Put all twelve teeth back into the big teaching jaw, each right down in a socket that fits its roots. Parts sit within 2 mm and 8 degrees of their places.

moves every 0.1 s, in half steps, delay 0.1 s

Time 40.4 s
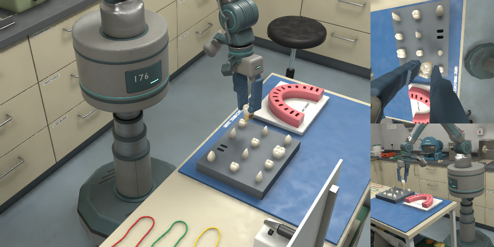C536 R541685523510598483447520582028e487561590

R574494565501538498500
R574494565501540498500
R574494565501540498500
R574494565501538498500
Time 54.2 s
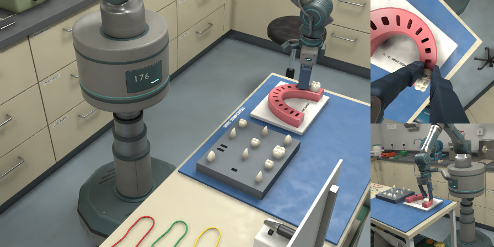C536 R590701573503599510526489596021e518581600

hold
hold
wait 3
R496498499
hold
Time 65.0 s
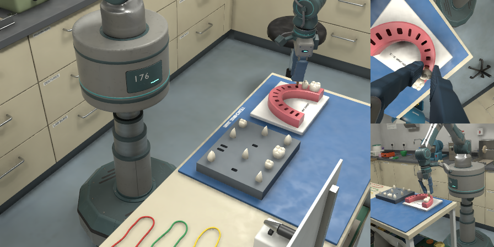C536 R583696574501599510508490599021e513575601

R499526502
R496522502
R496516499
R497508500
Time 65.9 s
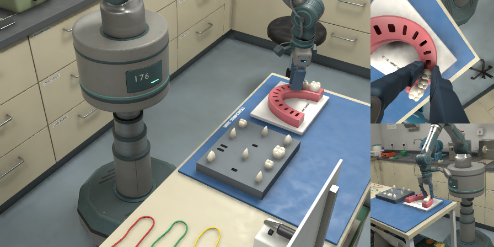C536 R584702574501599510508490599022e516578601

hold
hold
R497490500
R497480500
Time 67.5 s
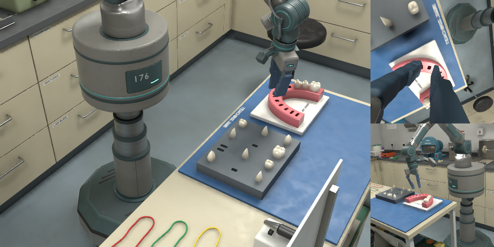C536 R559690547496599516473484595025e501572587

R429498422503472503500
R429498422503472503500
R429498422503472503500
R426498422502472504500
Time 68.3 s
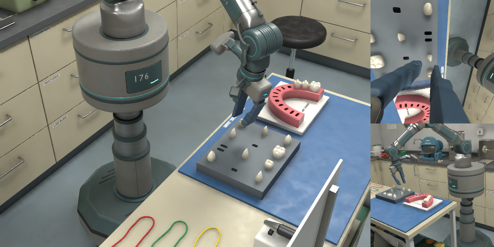C536 R529690512486597518437477574025e490580569

R429508422502472504500
R428516424501472506500
R436520430499474504500
R449522446500480503500
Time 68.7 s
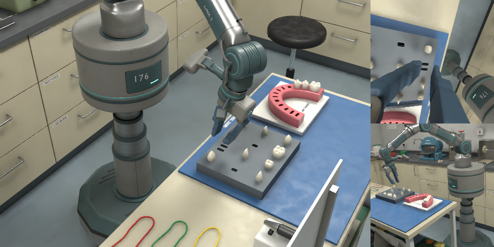C536 R514694496480596517424474559025e486588560

R465516464500486503500
R483508483
R495500496
hold
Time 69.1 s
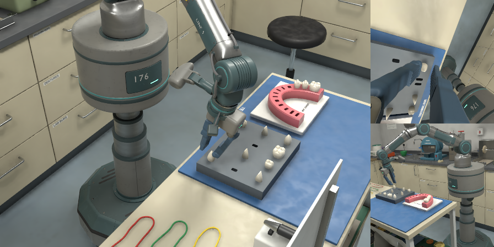C536 R509696490477596516420472554025e484592557

hold
hold
hold
R502498504
R503498505
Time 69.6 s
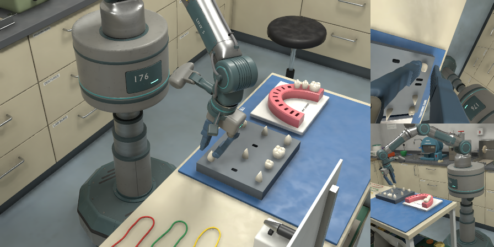C536 R510696491477596516420472554025e484592557

hold
hold
hold
R499508502
R497520503
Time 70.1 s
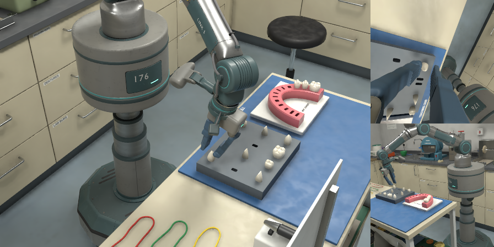C536 R510697491477596516420472554025e485593557

R497530503
R499530502
R502524501
R502516501
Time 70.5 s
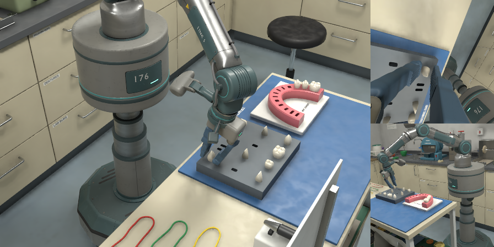C536 R510704491477596516420472554025e485596555

R502508501
R502502501
hold
hold
R500498503500498500487
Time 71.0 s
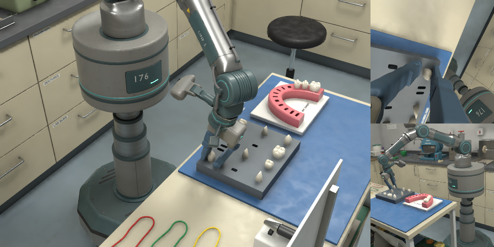C536 R510705491477596516420472554025e486597555

hold
hold
hold
hold
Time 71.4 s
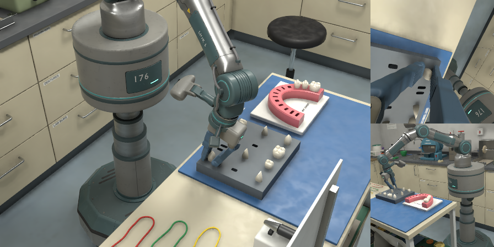C536 R510705491477596516420472553017e486597555

hold
R497498503500500500492
hold
hold
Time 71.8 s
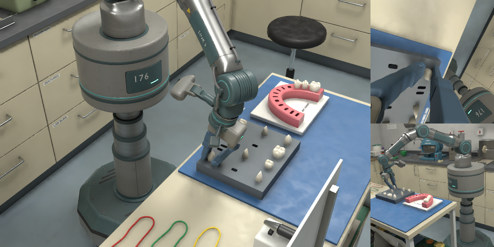C536 R510705491477596516420472553017e486597555

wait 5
R499490502
R499480502
R499464502
R501452506497502500500
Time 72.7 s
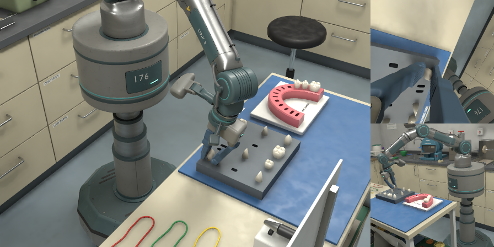C536 R510702490477596516420472553017e485595556

R510442519500506500500
R524440535500508500500
R541448554500514500500
R554458570500518500500
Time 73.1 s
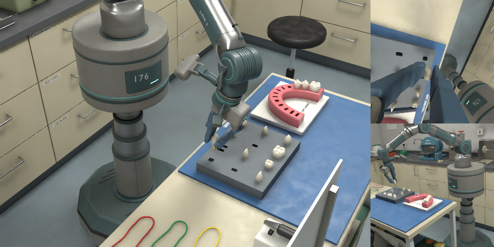C536 R515690497478596516424473559017e486586562

R563470582502522501500
R568480588503524500500
R569488589501524498500
R569492589501524498500
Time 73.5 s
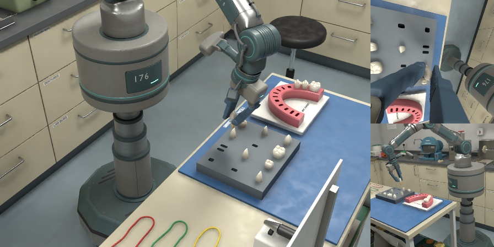C536 R529686514481596519435473571017e491579571

R569494589501526498500
R569496589501526498500
R570494588501524498500
R570494588501524498500
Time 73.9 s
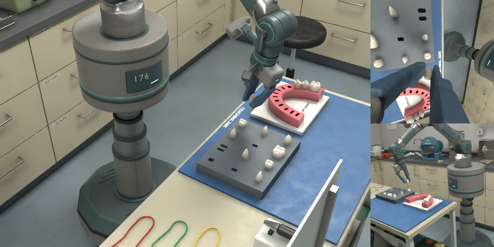C536 R544685533485596522449473582017e497575579

R568494588501524498500
R568494588500524497500
R568496588500524497500
R569498587503526497500
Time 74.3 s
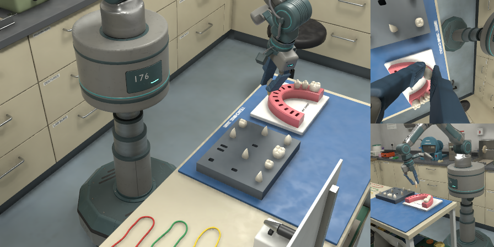C536 R559684552489597523465474590017e502573588

R569500587503526497500
R566500584501524498500
R555500573501520498500
R543502555501514498500
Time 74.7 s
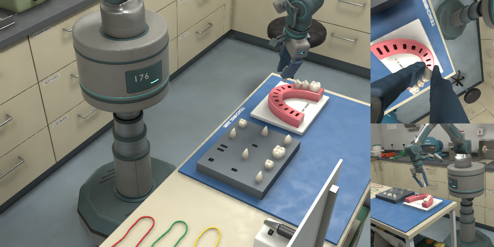C536 R574685569494597525481474595017e508573596

R522502530501508498500
R508498512
hold
hold
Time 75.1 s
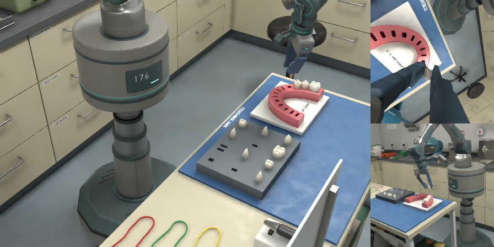C536 R577686573495596526485474595017e510573598

hold
hold
hold
R496498499
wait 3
R497510500498502499500
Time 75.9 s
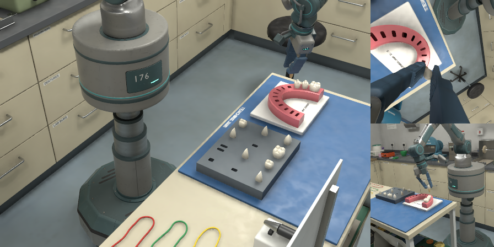C536 R577686573495596526485474595017e509573598

R497526500
R497536500
R498536499
R497534500
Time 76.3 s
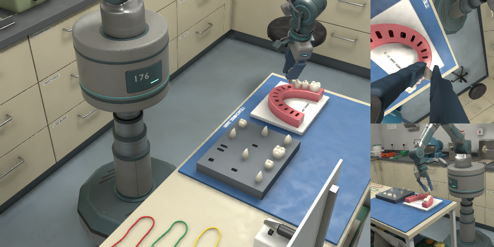C536 R577693573496597525485474595017e512576596

R497532500
R497528500
R497522500
R497514500
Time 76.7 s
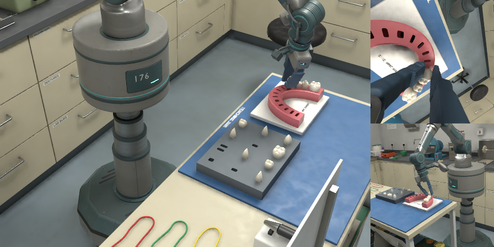C536 R577700573496597525485474595017e514579595

R497508500
hold
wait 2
R497498500500500500510
R497498500500500500508
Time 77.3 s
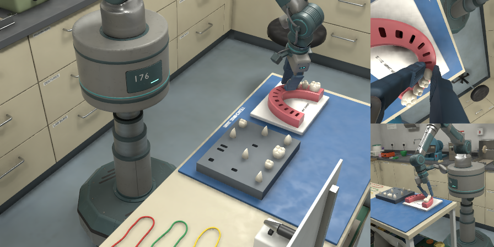C536 R577701573496597525485474595017e514580595

hold
hold
hold
hold
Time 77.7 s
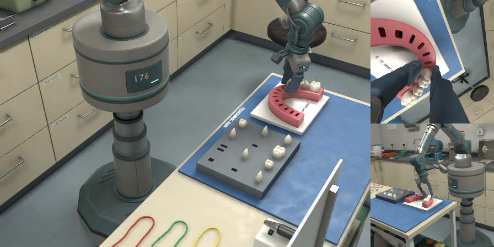C536 R577701573496597526485474595025e514580595

R497492500
R497480500
R496466502
R495454503
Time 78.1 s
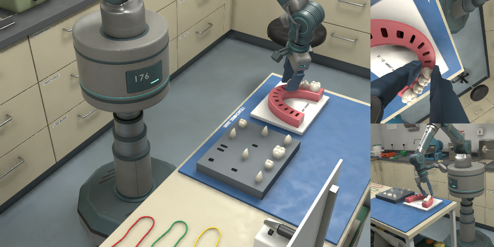C536 R577697573496597525485474595025e513578596

R494454498500504500500
R493460487500510500500
R490474471500518500494
R486484457500526500500
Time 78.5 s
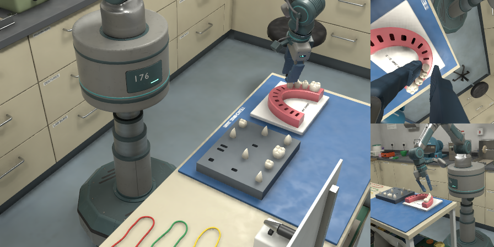C536 R576690570498597525492475596023e509574596

R480492448500532500500
R480496442500536500500
R479500440498538499500
R479500440498540499500
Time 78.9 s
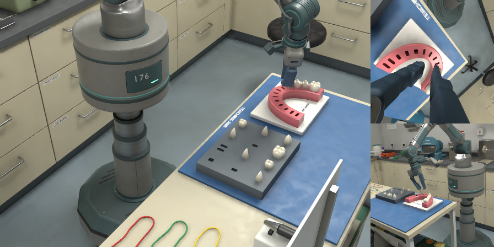C536 R572689558504597525518475595019e505574590

R478498441498538499500
R479498440498538499500
R479498440500538500500
R478498438499538502500
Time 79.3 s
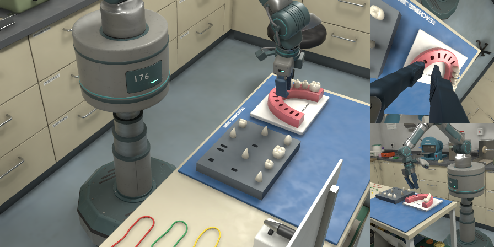C536 R568690545512597523544475586019e501575584

R478498438497538500500
R479500440498538499500
R479498440500540500500
R479498440499540502500
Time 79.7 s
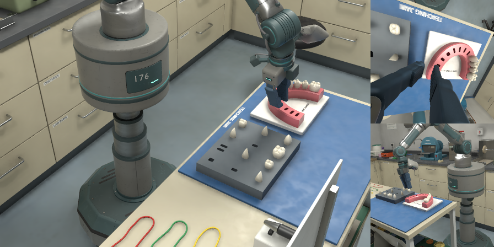C536 R564690532517597518567475569019e498576579

R478500438497538500500
R477500440498538499500
R478498438498538499500
R479498440497538500500
